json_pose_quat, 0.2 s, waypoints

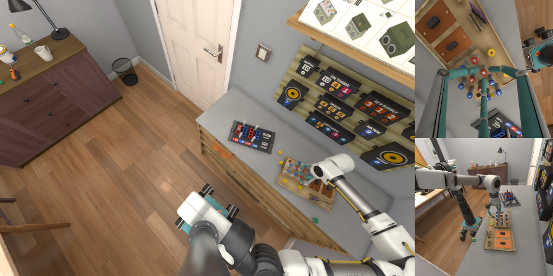R 534 -284 77, 0 0 -100, -57 82 0, 27, tips 0 -20 199, 17 10 200, -17 10 199. Base. Camera 50 28 1043, 31 26 -91, 63 -77 -1
{"arm": {"position": [0.534, -0.284, 0.077], "rotation": [0.001, -0.299, 0.954, -0.001], "gripper": 0.027, "thumb": [0.000, -0.020, 0.199], "index": [0.017, 0.010, 0.200], "middle": [-0.017, 0.010, 0.199]}, "base": [0.000, 0.000, 0.000]}

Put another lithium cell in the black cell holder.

{"arm": {"position": [0.536, -0.284, 0.062], "rotation": [0.002, -0.299, 0.954, -0.001], "index": [0.018, 0.010, 0.200]}}
